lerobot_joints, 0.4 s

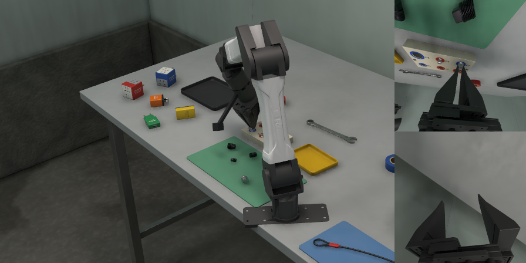R joints 0 29 71 84 89 3, 398 -296 114, -7 2 -100, 5 100 2, 75. L joints -17 17 104 46 63 -64, 431 368 38, 32 -38 -87, 77 64 1, 8. Camera -1198 371 964, 86 8 -50, 4 -100 -9
{"right_j1.pos": -0.2, "right_j2.pos": 28.6, "right_j3.pos": 71.0, "right_j4.pos": 84.2, "right_j5.pos": 88.9, "right_j6.pos": 2.6, "right_grip.pos": 100, "left_j1.pos": -16.9, "left_j2.pos": 17.3, "left_j3.pos": 104.2, "left_j4.pos": 45.6, "left_j5.pos": 62.6, "left_j6.pos": -64.3, "left_grip.pos": 11}

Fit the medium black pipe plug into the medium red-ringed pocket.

{"right_j1.pos": -0.2, "right_j2.pos": 28.6, "right_j3.pos": 71.0, "right_j4.pos": 84.2, "right_j5.pos": 88.9, "right_j6.pos": 2.6, "right_grip.pos": 100, "left_j1.pos": -16.9, "left_j2.pos": 17.2, "left_j3.pos": 104.3, "left_j4.pos": 45.9, "left_j5.pos": 62.7, "left_j6.pos": -64.4, "left_grip.pos": 31}
